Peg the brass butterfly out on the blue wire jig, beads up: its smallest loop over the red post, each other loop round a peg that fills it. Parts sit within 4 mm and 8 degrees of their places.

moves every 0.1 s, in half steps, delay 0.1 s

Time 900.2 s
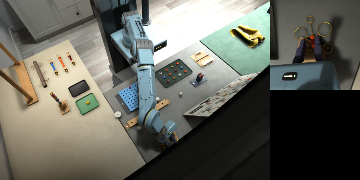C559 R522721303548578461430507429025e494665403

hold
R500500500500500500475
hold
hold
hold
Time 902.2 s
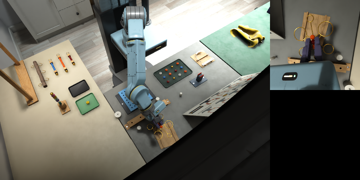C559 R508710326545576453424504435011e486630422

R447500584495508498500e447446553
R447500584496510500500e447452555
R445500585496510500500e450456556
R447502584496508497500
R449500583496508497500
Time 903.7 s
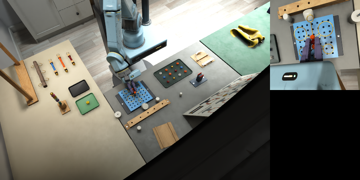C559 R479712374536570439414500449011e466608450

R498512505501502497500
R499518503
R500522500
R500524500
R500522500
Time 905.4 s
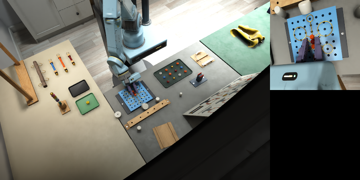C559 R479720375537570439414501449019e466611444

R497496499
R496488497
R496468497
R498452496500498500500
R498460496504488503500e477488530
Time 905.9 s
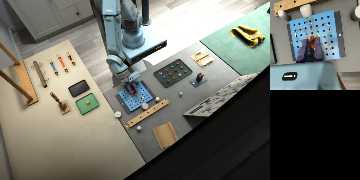C559 R479713374538570439414501448019e465608449

R496482493507476505500
R494492492507468505503
R498496496508464507500e505508484
R496498497510458511500e524510476
R498500496511452512500e527514470
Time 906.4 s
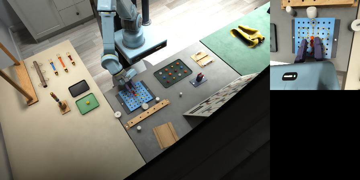C559 R478710373548575455430501428022e462609449

R494502497510446515500
R491502496509438518503
R488502495508436520500
R486502491507434521500
R488502490502434521500
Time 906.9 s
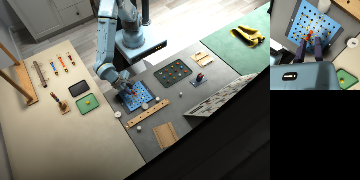C559 R475710372549587493484501401025e465616438

R487504489500434521504
R486502487498434522500
R484502486495434521500
R486502487492434520500
R485502485491434518503
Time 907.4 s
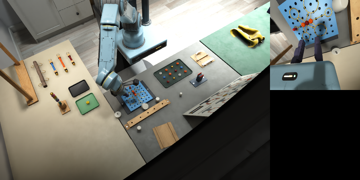C559 R472711369531594513539500408029e466621432

R484502483489436517500
R484500482486434516500
R486500482485434515500
R488502481483436511504
R487500480482436509500
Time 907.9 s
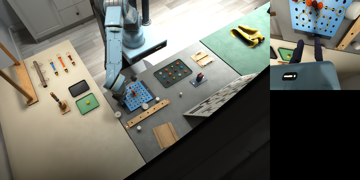C559 R467711364506599512588500453036e469623430

R487498480481434508500
R487500480480434504500
R489500479479436502503
R489500479479434500500
R492500481480436497500
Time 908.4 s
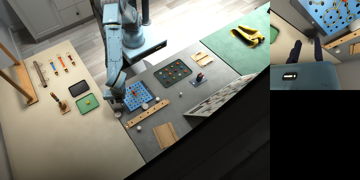C559 R464711358500600496600500506039e466621432

R492500481480434492500
R494500480479434491503
R493502483483434489500
R495502487485434488500e427522502
R498502488485438485500
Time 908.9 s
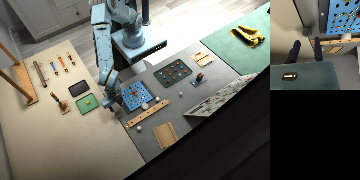C559 R463711354514597483577500564042e453622434

R497504490490442485500
R497508490493460488500
R494516489496480493500
R495512491
R498506496500498500500
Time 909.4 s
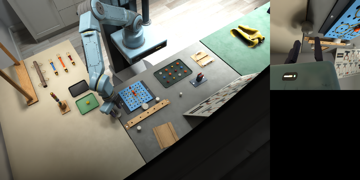C559 R461713351530594483548500588042e439630433

hold
hold
R500518500500500500503
R503536501
R503542501
R501536502
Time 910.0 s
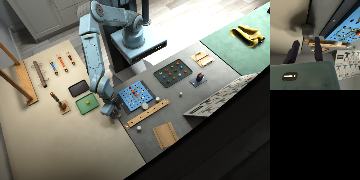C559 R461717351530594484548500588045e438632431

R499530498
R499524498
R500516500
hold
R500500500
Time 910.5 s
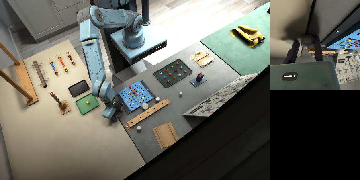C559 R462725350530594484548500588045e437635429

R500500500500500500460
R500500500500500500460
R500500500500500500460
R500500500500500500466
hold
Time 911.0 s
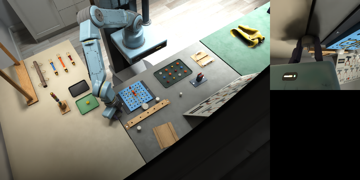C559 R462725350530594484548500588033e437635429

hold
hold
hold
R496476500
R491456500501498502500
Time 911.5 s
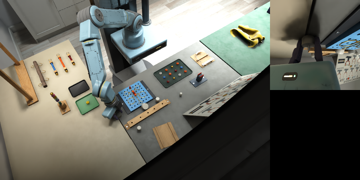C559 R462725351530594484548500588032e437635429

R484458504507486517500
R478478505515472533500
R475488504517462545500
R471492506515458551500
R471494504512456553500
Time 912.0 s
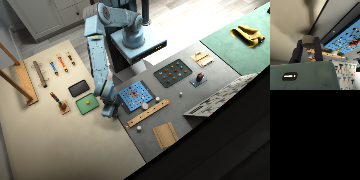C559 R455717352503600499524500597032e448631427

R467496502507456553500
R464496501502456555500
R466496500498456556500
R469496496493456556500
R469496496489456553500e546482510
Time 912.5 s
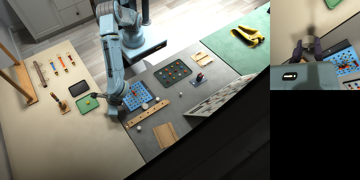C559 R446716352456589492483501599032e463627426

R472498494487456552500e544482511
R477500494483456550500e547486507
R483508493482462539500
R485516497484472529500
R488526499490484516500
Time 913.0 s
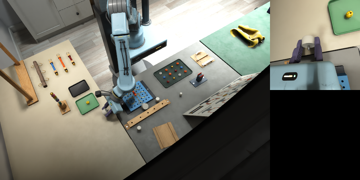C559 R440717351434565464452500588032e472625427

R496532500
R496522500
hold
hold
hold
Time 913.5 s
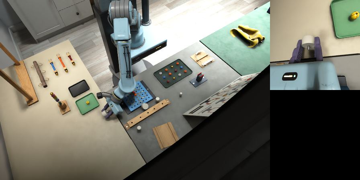C559 R439722351432561459448500586032e474627424

R500504500
R500508500
R500510500
R500508500
R500506500
R500506500
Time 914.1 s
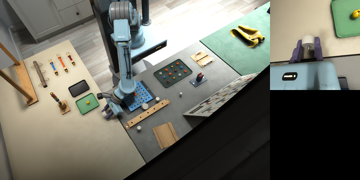C559 R439723351432561459448500586032e474628424

R500500500
hold
hold
hold
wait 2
R500500500500500500510
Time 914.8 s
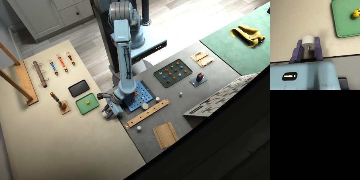C559 R439723351432561459448500586032e474628424

R501500502500500500507
hold
R500500500
hold
R501500497501500497500
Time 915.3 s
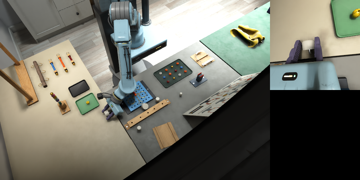C559 R439723351432561459448500586040e474628424

R504500498505500493500
R505502502514500479500
R505504504521502466500
R504502503526502459500
R505502502529500456500
